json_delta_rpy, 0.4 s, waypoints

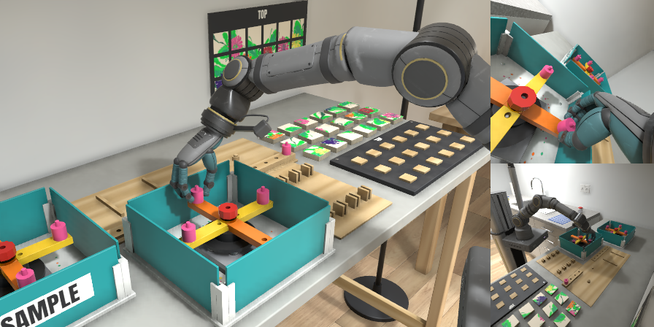R 624 36 76, 0 0 -100, 58 82 0, 18, tips 13 23 104, 20 53 105, 5 52 105. Base. Camera 236 645 478, 39 -81 -43, -90 -43 0

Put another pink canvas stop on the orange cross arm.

{"arm": {"position": {"x": 0.0, "y": 0.1, "z": 0.2}, "grip": 0.35, "thumb": {"thumb_x": 0.0, "thumb_y": -4.6, "thumb_z": -0.1}, "index": {"index_x": -0.1, "index_y": 5.6, "index_z": -0.1}, "middle": {"middle_x": 0.0, "middle_y": 7.0, "middle_z": -0.1}}, "base": {"forward": 0.2, "left": -0.1, "turn_left": 0.0}}
